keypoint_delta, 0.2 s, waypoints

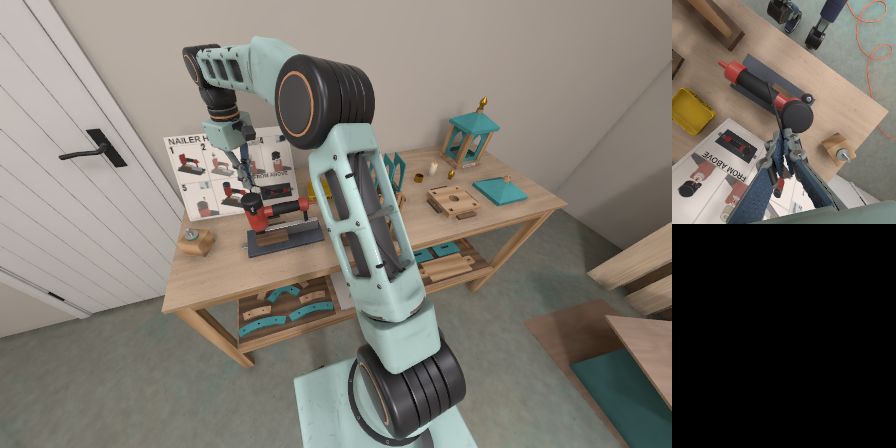R -255 386 539, 0 100 0, -40 0 -91, 3. Base. Camera 616, 0 72 69, 100 0 0

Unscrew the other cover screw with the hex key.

R499500499505500490495500510 B500500500
